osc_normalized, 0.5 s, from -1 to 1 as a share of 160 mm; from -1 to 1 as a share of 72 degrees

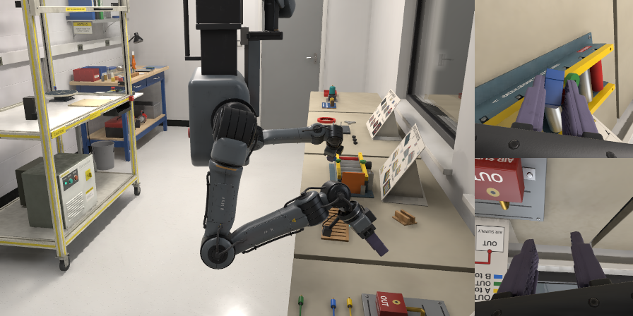R 450 -284 1000, 63 -9 -77, -4 99 -15, 40. L 527 627 978, 14 69 -71, 53 56 64, 23. Base. Camera 6 -1446 1657, 3 95 -31, 100 -3 0

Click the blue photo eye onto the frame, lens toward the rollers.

[0.000, 0.000, 0.000, 0.000, 0.000, 0.000, 0.15, 0.168, -0.106, 0.048, -0.040, -0.202, 0.212, 0.99, 0.000, 0.000, 0.000]
